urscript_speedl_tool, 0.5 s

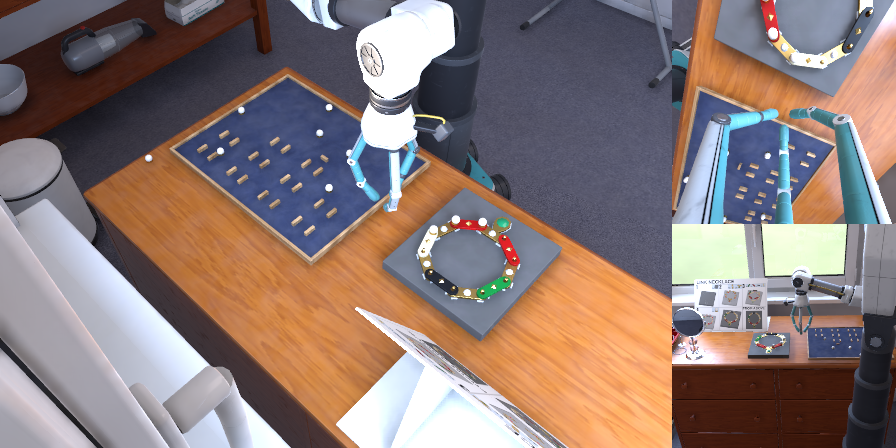R 62 767 678, 0 100 0, -76 0 -65, 20, tips 0 -17 200, 14 8 199, -14 8 200. Base. Camera 837, -2 78 63, 100 3 0

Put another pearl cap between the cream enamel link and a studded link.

speedl(in_tool([-0.227, -0.011, 0.001, 0.00, 0.00, 0.00]), a=5)
rq_move(225)
set_thumb([0.000, 0.000, 0.000])
set_index([0.000, 0.000, 0.000])
set_middle([0.000, 0.000, 0.000])
set_base([0.000, 0.000, 0.000])
